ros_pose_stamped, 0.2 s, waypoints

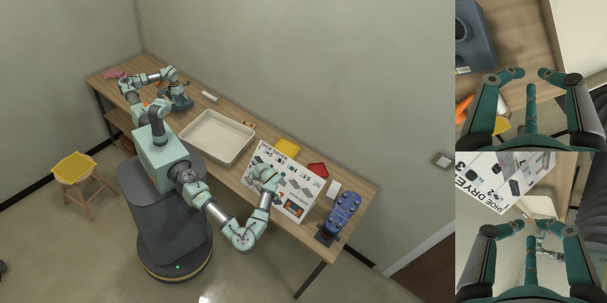R 398 -278 305, 31 70 -64, -90 43 3, 26, tips 0 -21 147, 18 10 147, -19 11 146. L 390 518 162, 18 -17 -97, 49 -84 23, 26, tips 0 21 147, 18 -10 147, -18 -10 147. Base. Camera -262 -901 1429, 40 53 -75, 83 -56 5
right_pose: {position: {x: 0.3984, y: -0.2775, z: 0.3051}, orientation: {x: -0.480, y: 0.768, z: 0.238, w: 0.351}}
right_gripper: {position: 0.0261}
right_thumb: {thumb_x: 0.0000, thumb_y: -0.0213, thumb_z: 0.1467}
right_index: {index_x: 0.0178, index_y: 0.0102, index_z: 0.1469}
right_middle: {middle_x: -0.0185, middle_y: 0.0107, middle_z: 0.1462}
left_pose: {position: {x: 0.3897, y: 0.5177, z: 0.1623}, orientation: {x: 0.957, y: 0.263, z: 0.064, w: 0.105}}
left_gripper: {position: 0.0260}
left_thumb: {thumb_x: 0.0000, thumb_y: 0.0214, thumb_z: 0.1467}
left_index: {index_x: 0.0179, index_y: -0.0105, index_z: 0.1468}
left_middle: {middle_x: -0.0181, middle_y: -0.0103, middle_z: 0.1467}
base: {forward: 0.0000, left: 0.0000, turn_left: 0.000}

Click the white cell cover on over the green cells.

right_pose: {position: {x: 0.3981, y: -0.2786, z: 0.3049}, orientation: {x: -0.480, y: 0.767, z: 0.239, w: 0.352}}
right_gripper: {position: 0.0264}
right_thumb: {thumb_x: 0.0000, thumb_y: -0.0214, thumb_z: 0.1467}
right_index: {index_x: 0.0180, index_y: 0.0102, index_z: 0.1469}
right_middle: {middle_x: -0.0193, middle_y: 0.0110, middle_z: 0.1463}
left_pose: {position: {x: 0.3900, y: 0.5173, z: 0.1622}, orientation: {x: 0.959, y: 0.258, z: 0.062, w: 0.101}}
left_gripper: {position: 0.0252}
left_thumb: {thumb_x: 0.0000, thumb_y: 0.0204, thumb_z: 0.1457}
left_index: {index_x: 0.0176, index_y: -0.0109, index_z: 0.1468}
left_middle: {middle_x: -0.0182, middle_y: -0.0103, middle_z: 0.1467}
base: {forward: -0.0580, left: -0.0649, turn_left: -0.229}
